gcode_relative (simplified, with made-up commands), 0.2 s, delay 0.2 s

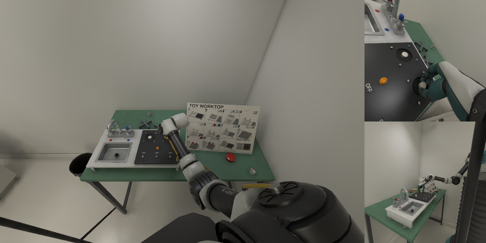R 590 -255 906, 0 1 -100, 100 4 0, 14, tips 15 31 124, 24 60 126, 7 60 125, -10 43 56, -22 42 51. Base. Head -30 44. Camera 63 -45 1569, 62 -36 -70, -50 -87 0

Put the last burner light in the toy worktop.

G91 G1 X0.0 Y0.0 Z0.0 A0.0 B0.0 C0.0 S0.3
M100 (thumb) -0.2 -0.2 1.0
M100 (index) 0.1 1.9 0.6
M100 (ring) 0.8 -1.0 1.2
M100 (little) -0.1 -0.2 0.9
